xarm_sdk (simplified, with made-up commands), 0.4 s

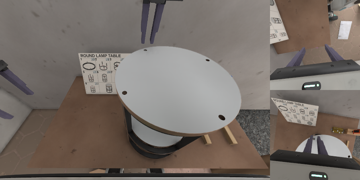R 510 -44 1087, 25 3 -97, 2 -100 -3, 20. L 348 420 931, 0 0 -100, -100 4 0, 90. Base. Head 0 50. Camera 147 0 1243, 64 0 -77, 0 -100 0
right.set_servo_cartesian([509.6, -43.9, 1087.4, -178.2, -14.8, 0.5])
right.set_gripper_position(130)
left.set_servo_cartesian([347.6, 420.5, 931.4, 179.7, 0.1, -92.5])
left.set_gripper_position(596)
base.move(0.0, 0.0, 0.0)
head.move(-0.1, 49.9)

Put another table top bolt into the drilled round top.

right.set_servo_cartesian([535.5, -114.7, 1104.2, -178.7, -14.8, -3.0])
left.set_servo_cartesian([347.5, 420.4, 931.4, 179.8, 0.1, -92.5])
base.move(-0.1, 0.0, 0.0)
